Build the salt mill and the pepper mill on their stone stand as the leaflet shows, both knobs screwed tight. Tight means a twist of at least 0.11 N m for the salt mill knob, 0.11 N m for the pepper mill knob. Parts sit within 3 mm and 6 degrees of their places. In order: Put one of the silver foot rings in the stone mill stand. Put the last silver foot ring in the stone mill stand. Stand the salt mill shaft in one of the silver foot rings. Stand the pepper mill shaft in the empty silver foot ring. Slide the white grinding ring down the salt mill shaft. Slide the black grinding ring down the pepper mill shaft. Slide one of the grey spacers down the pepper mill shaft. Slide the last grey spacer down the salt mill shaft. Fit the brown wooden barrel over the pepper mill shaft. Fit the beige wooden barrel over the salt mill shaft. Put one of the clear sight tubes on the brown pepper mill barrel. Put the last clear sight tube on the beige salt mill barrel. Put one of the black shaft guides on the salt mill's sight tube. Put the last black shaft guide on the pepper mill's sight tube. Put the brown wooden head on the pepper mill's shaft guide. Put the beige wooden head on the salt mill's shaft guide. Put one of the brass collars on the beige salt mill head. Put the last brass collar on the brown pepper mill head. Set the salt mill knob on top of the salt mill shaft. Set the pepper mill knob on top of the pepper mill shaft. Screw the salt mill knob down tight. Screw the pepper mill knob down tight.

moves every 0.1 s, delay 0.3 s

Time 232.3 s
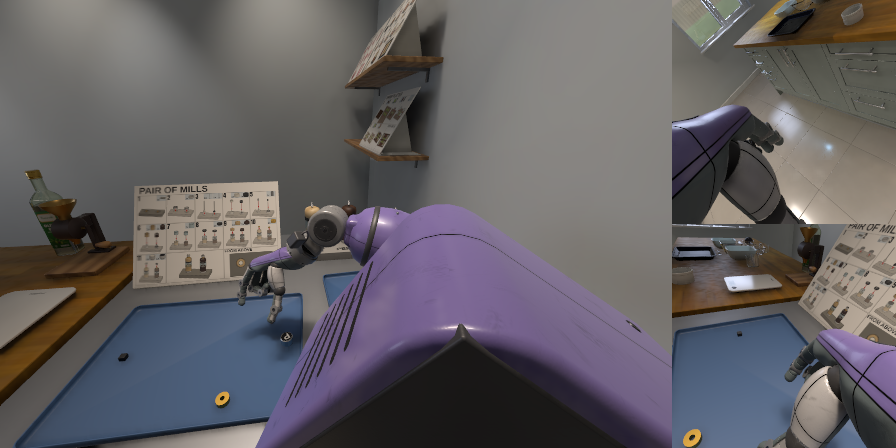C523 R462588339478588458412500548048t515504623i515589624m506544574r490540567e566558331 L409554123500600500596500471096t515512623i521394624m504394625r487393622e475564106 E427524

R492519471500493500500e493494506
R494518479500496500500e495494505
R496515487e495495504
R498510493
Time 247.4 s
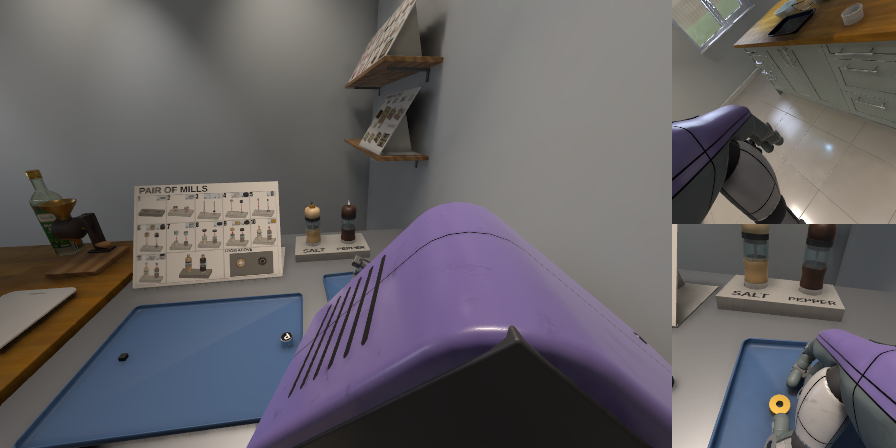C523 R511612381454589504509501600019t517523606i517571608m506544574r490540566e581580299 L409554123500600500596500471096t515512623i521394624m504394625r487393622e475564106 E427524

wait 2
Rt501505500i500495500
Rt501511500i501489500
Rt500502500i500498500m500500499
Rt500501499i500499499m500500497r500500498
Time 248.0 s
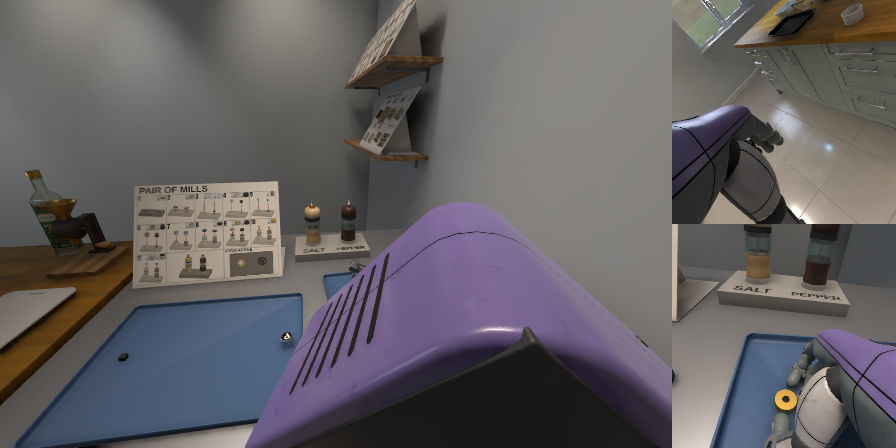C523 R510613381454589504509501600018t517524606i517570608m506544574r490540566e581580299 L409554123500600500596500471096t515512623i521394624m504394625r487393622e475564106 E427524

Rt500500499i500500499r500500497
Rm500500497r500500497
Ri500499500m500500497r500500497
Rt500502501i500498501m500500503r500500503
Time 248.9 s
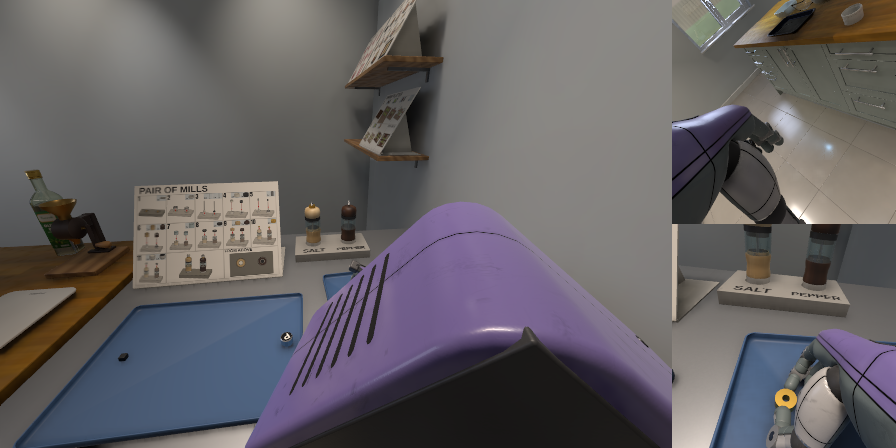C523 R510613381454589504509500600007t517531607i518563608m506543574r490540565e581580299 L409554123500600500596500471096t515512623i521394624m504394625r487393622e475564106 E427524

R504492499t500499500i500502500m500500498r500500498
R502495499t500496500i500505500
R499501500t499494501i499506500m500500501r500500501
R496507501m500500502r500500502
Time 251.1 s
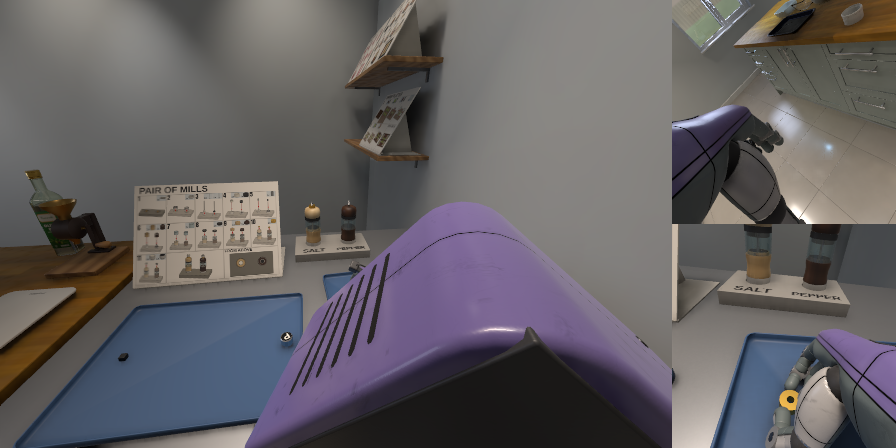C523 R510613381454589504509500600008t518531607i518563608m507543574r490540565e581581299 L409554123500600500596500471096t515512623i521394624m504394625r487393622e475564106 E427524

Rm500500497r500500497
Rt500502499m500500497
Rm500500497r500500497
Rm500500497r500500497
Rm500500497r500501498
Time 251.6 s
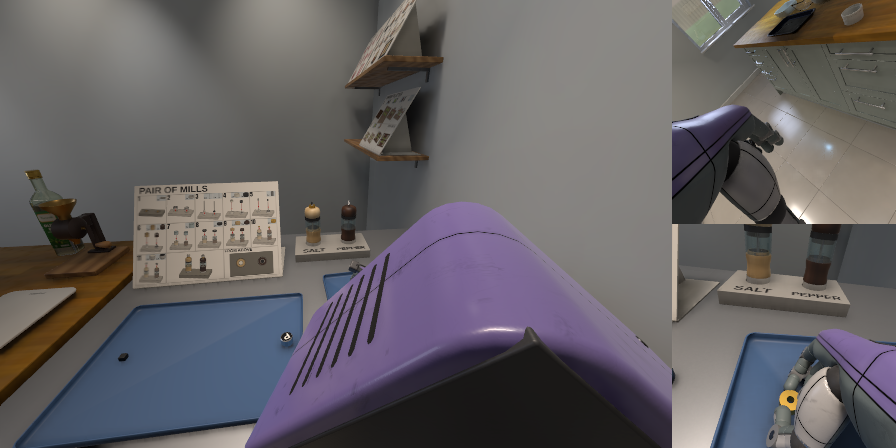C523 R510613381454589504509501600007t518531606i518563608m507543572r490540564e581581299 L409554123500600500596500471096t515512623i521394624m504394625r487393622e475564106 E427524

hold
hold
R500499500
R500496500
R500492500
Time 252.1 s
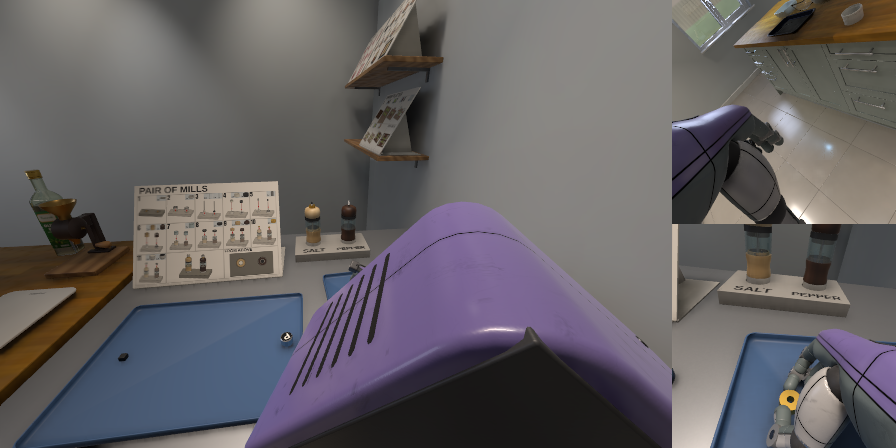C523 R510613381454589504509501600007t518531606i518563608m507543568r490541561e581581299 L409554123500600500596500471096t515512623i521394624m504394625r487393622e475564106 E427524

R500489501
R500488501
R500486506
R502484514
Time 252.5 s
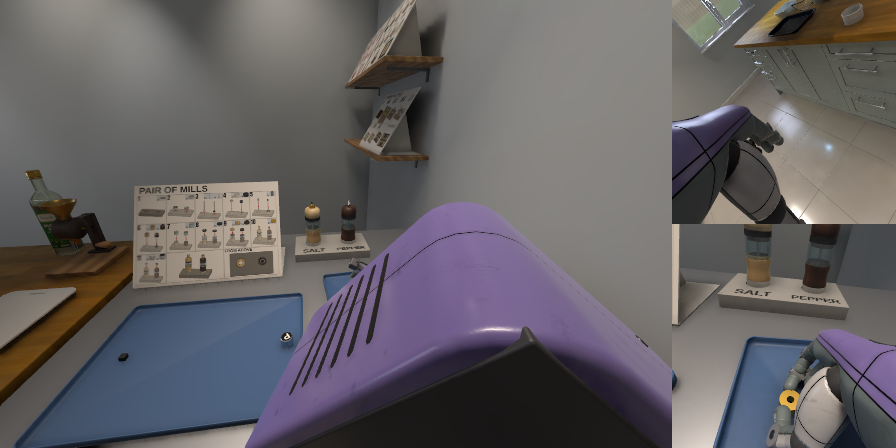C523 R510610381454589504509500600007t518531606i518563608m507543568r490541561e581580300 L409554123500600500596500471096t515512623i521394624m504394625r487393622e475564106 E427524

R504481524500502500500
R505477532501505500500
R506474538501509500500
R506472541500513500500e487484531
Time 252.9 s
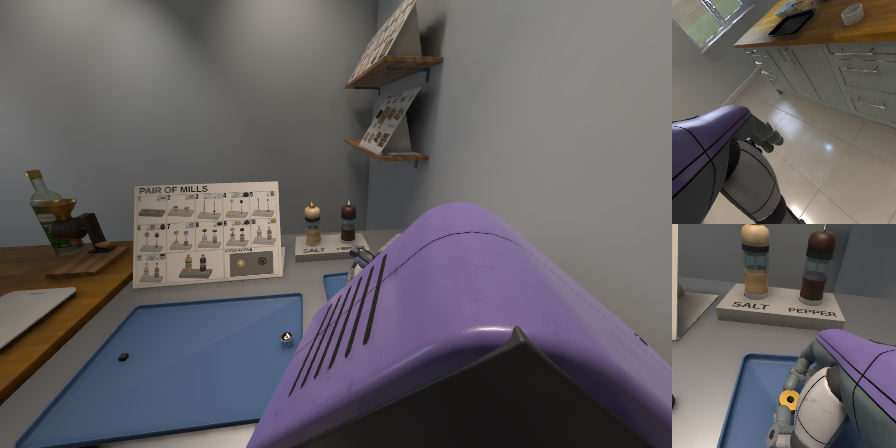C523 R511604387454589504510501599007t518531606i518563608m507543568r490541561e580577305 L409554123500600500596500471096t515512623i521394624m504394625r487393622e475564106 E427524

R507471542500515500500
R507470541500515499500
R507471541501515499500t501502499r500500499
R506471542501515500500
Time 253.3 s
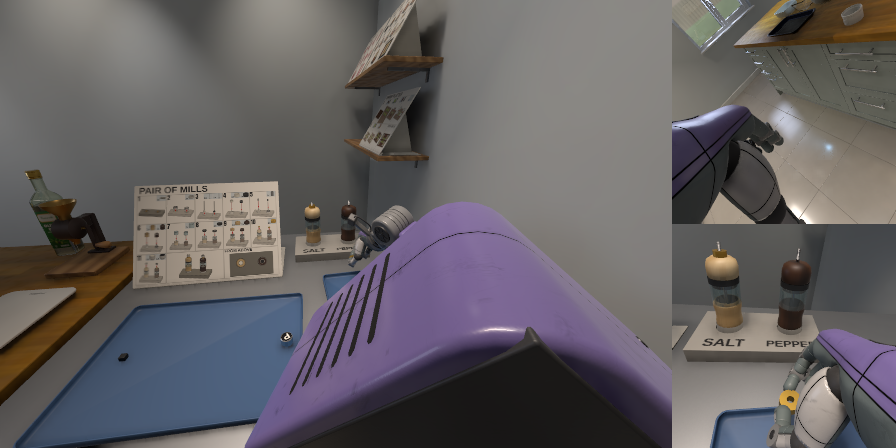C523 R514592404455588512527501596007t518531606i518563608m507543568r490541561e575571318 L409555123500600500596500471096t515512623i521394624m504394625r487393622e475564106 E427524

R506470542501516500500t501503499i500496499m500501499r500500498
R506471541500516499500t500504499m500501498
R506471541500515499500m500500498r500501498
R506471542501514499500m500500498
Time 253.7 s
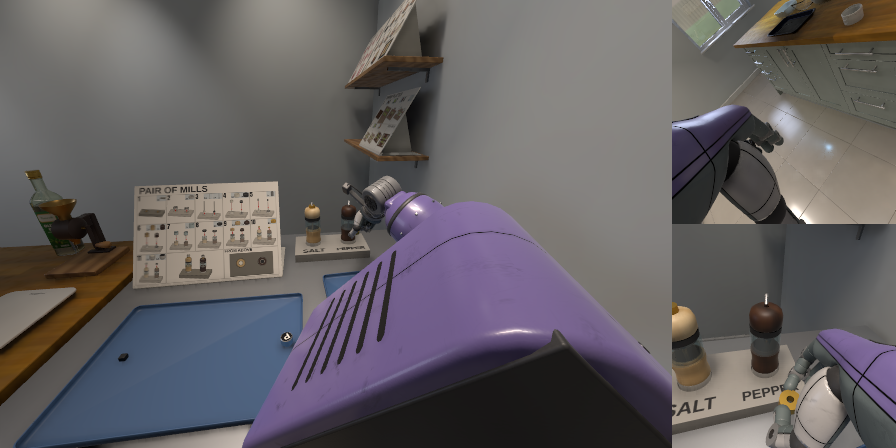C523 R517579422459589521547501588007t518531606i518563608m507544568r490541560e565562331 L409555123500600500596500471096t515512623i521394624m504394625r487393622e475564106 E427524

R505475539501512499500m500500498
R503479536501509499500i501496498r500500499
R499487530501505499500
R494495523
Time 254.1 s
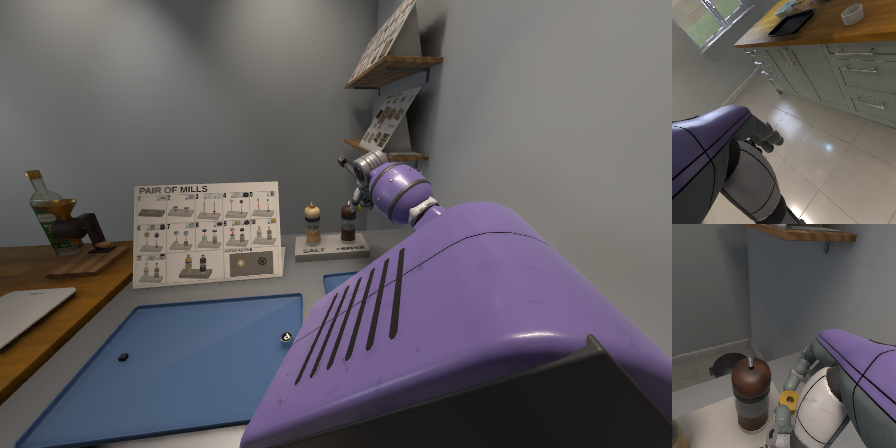C523 R519567440464589528563501577007t518531606i518563608m507544565r490542558e551549342 L409555123500600500596500471096t515512623i521394624m504394625r487393622e475564106 E427524

R493500516501502499500
R494502509
R497503504t500503499
R499502501501500500500t500502499i500497499m500500501r500500501
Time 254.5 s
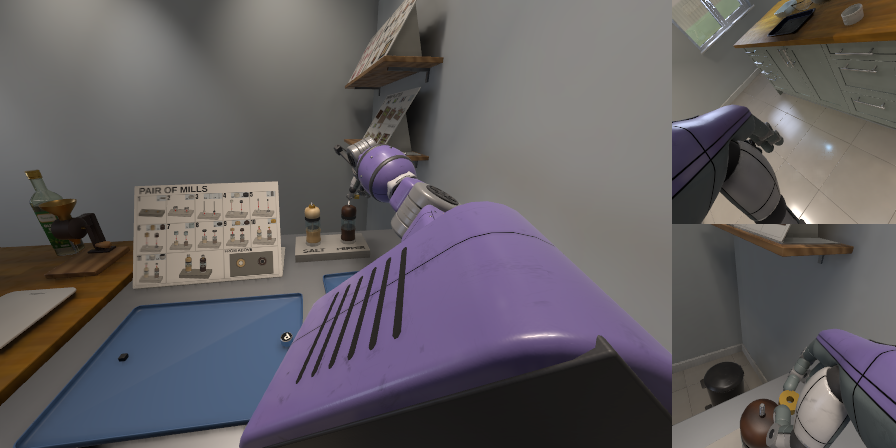C523 R517564450466589530567501574007t518531606i518563608m507544565r490542557e539537346 L409555123500600500596500471096t515512623i521394624m504394625r487393622e475564106 E427524

Rm500500502r500500502
hold
Rm500500502r500499502
hold
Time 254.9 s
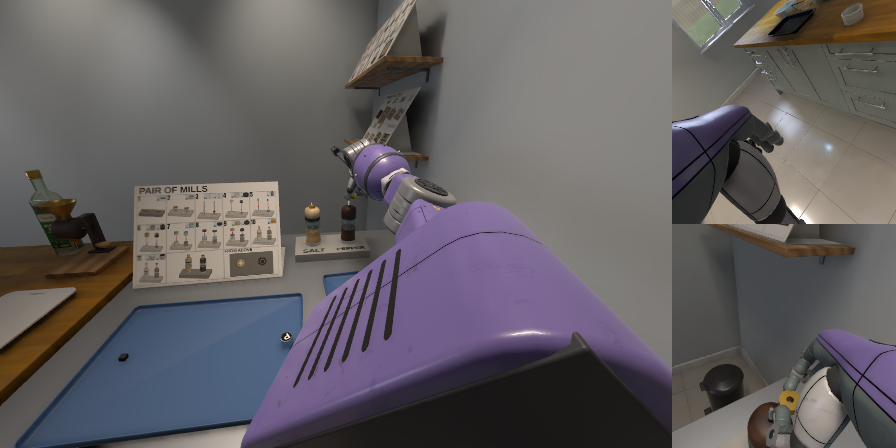C523 R516565451466589531568500574007t518531606i518563608m507544565r490542558e537537347 L409555123500600500596500471096t515512623i521394624m504394625r487393622e475564106 E427524

hold
R498500501499500500500
R494500503499500499500
R491501504498500499500
R491502504498500499500
R494502503
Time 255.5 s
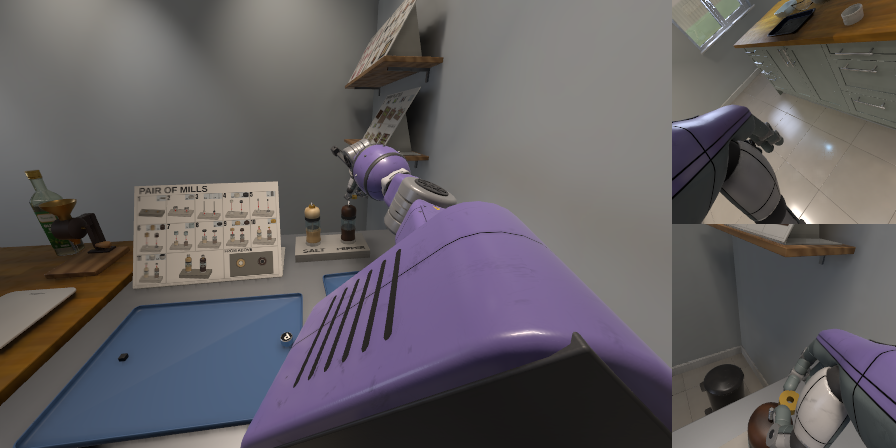C523 R516565452466589531568500574007t518531606i518563608m507544567r490541560e537536347 L409555123500600500596500471096t515512623i521394624m504394625r487393622e475564106 E427524

R497503502
R499504501
R500505500
R500506500
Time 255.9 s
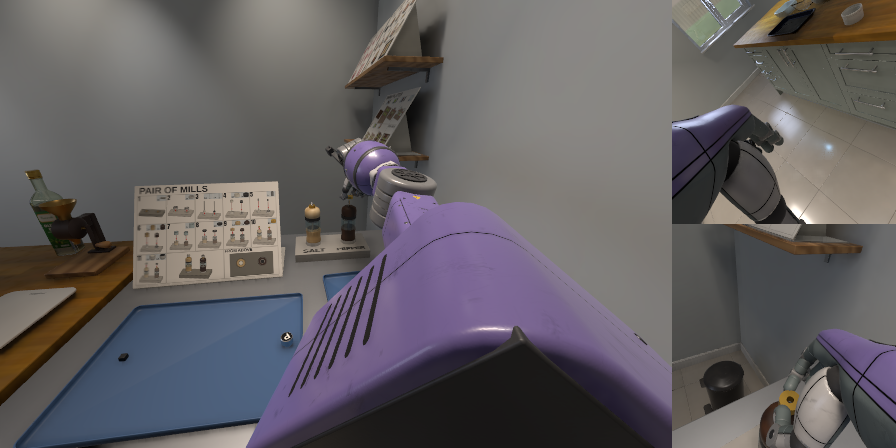C523 R513566453467590529568501574007t518531606i518563608m507544567r490541560e530532348 L409555123500600500596500471096t515512623i521394624m504394625r487393622e475564106 E427524

R500505500
hold
hold
R500500500
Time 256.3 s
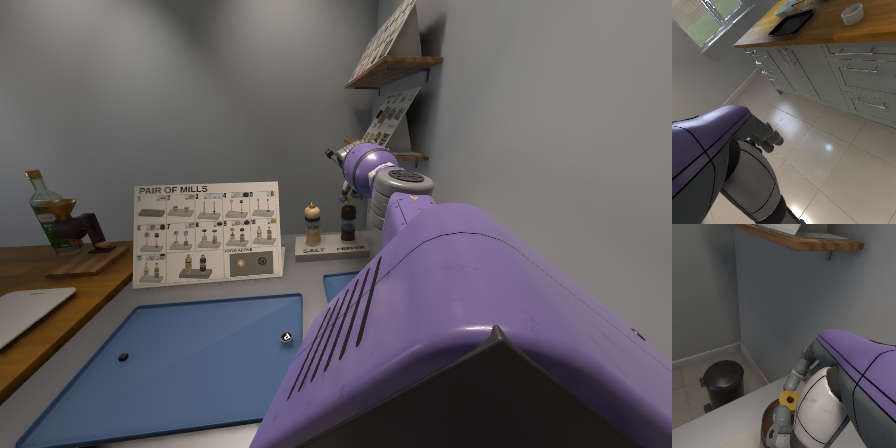C523 R512568453467590529568501574007t518531606i518563608m507544567r490541560e529533348 L409555123500600500596500471096t515512623i521394624m504394625r487393622e475564106 E427524

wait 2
R499505500
R499510500499500499500
R500510500
R499507500
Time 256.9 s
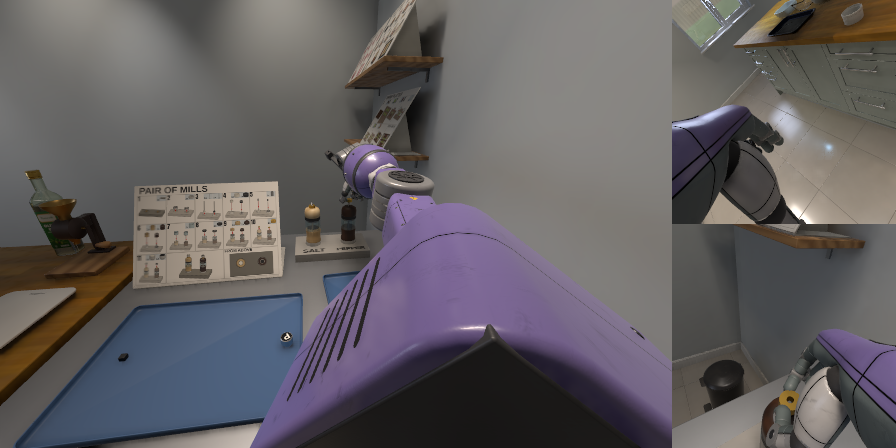C523 R512569453467590529568501574007t518531606i518563608m507544567r490541560e530533348 L409555123500600500596500471096t515512623i521394624m504394625r487393622e475564106 E427524

R500504499
hold
hold
hold
